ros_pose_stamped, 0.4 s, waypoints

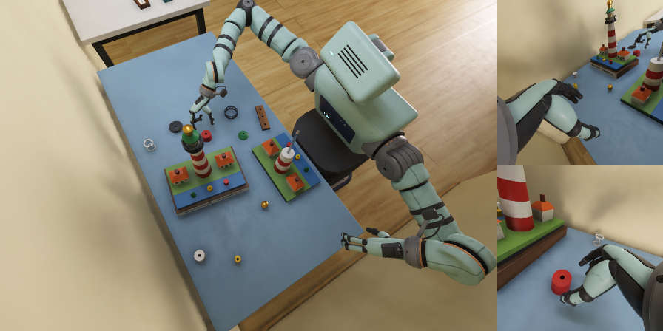R 579 -274 58, 8 49 -87, 99 -15 0, 40, tips 12 3 105, 13 75 106, 5 37 62. L 410 332 221, -13 -41 -90, -96 30 0, 60, tips 13 -3 104, 18 -76 105, 3 -75 105. Base. Camera 712 222 819, -24 -31 -92, -85 52 5
right_pose: {position: {x: 0.5786, y: -0.2743, z: 0.0582}, orientation: {x: -0.732, y: -0.630, z: -0.197, w: 0.168}}
right_gripper: {position: 0.0401}
right_thumb: {thumb_x: 0.0125, thumb_y: 0.0033, thumb_z: 0.1045}
right_index: {index_x: 0.0128, index_y: 0.0753, index_z: 0.1056}
right_middle: {middle_x: 0.0052, middle_y: 0.0367, middle_z: 0.0621}
left_pose: {position: {x: 0.4096, y: 0.3325, z: 0.2208}, orientation: {x: 0.579, y: -0.784, z: 0.131, w: 0.180}}
left_gripper: {position: 0.0599}
left_thumb: {thumb_x: 0.0127, thumb_y: -0.0031, thumb_z: 0.1044}
left_index: {index_x: 0.0177, index_y: -0.0756, index_z: 0.1052}
left_middle: {middle_x: 0.0031, middle_y: -0.0755, middle_z: 0.1048}
base: {forward: 0.0000, left: 0.0000, turn_left: 0.000}

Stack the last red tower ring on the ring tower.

right_pose: {position: {x: 0.5785, y: -0.2751, z: 0.0576}, orientation: {x: -0.732, y: -0.630, z: -0.197, w: 0.168}}
right_gripper: {position: 0.0427}
right_thumb: {thumb_x: 0.0125, thumb_y: 0.0008, thumb_z: 0.1045}
right_index: {index_x: 0.0133, index_y: 0.0783, index_z: 0.1056}
right_middle: {middle_x: 0.0052, middle_y: 0.0372, middle_z: 0.0676}
left_pose: {position: {x: 0.4098, y: 0.3317, z: 0.2213}, orientation: {x: 0.579, y: -0.784, z: 0.131, w: 0.180}}
left_gripper: {position: 0.0597}
left_thumb: {thumb_x: 0.0128, thumb_y: -0.0024, thumb_z: 0.1040}
left_index: {index_x: 0.0176, index_y: -0.0749, index_z: 0.1052}
left_middle: {middle_x: 0.0031, middle_y: -0.0751, middle_z: 0.1048}
